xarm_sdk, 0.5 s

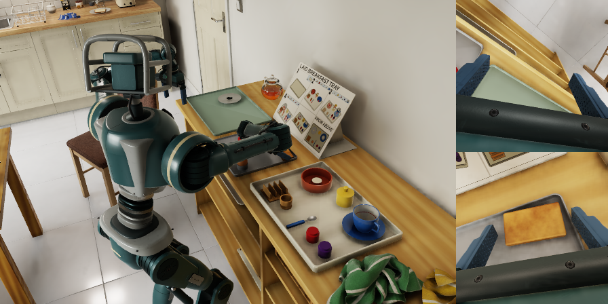R 603 -122 29, 65 -39 -65, -52 -86 0, 103. L 419 332 216, 0 0 -100, -1 100 -1, 110. Base. Camera -550 -1000 976, 58 61 -55, 69 -72 -6
right.set_servo_cartesian([603.3, -121.5, 29.4, -179.6, -49.5, -31.4])
right.set_gripper_position(795)
left.set_servo_cartesian([418.7, 332.4, 215.6, -179.7, 0.1, -179.4])
left.set_gripper_position(850)
base.move(0.0, 0.0, 0.0)

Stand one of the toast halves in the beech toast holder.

right.set_servo_cartesian([603.0, -122.6, 23.2, -178.6, -48.9, -32.2])
right.set_gripper_position(736)
left.set_servo_cartesian([419.6, 332.2, 215.1, -179.7, 0.0, -179.4])
